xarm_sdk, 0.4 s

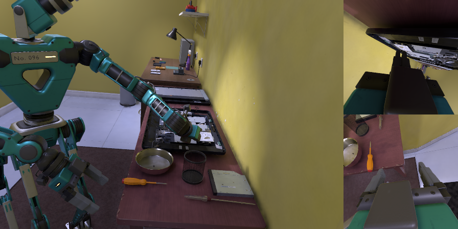R 581 -27 86, 48 57 -67, 72 -69 -6, 94. L 542 462 87, -8 80 -59, -97 -21 -14, 5. Camera 1057 -265 549, -63 68 -38, 71 70 8
right.set_servo_cartesian([581.4, -26.9, 85.6, -174.7, -47.7, 42.6])
right.set_gripper_position(850)
left.set_servo_cartesian([541.5, 462.3, 86.7, -166.6, 52.4, -67.2])
left.set_gripper_position(46)

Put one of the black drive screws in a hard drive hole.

left.set_servo_cartesian([548.5, 501.2, 66.7, -161.3, 49.8, -54.6])
left.set_gripper_position(56)
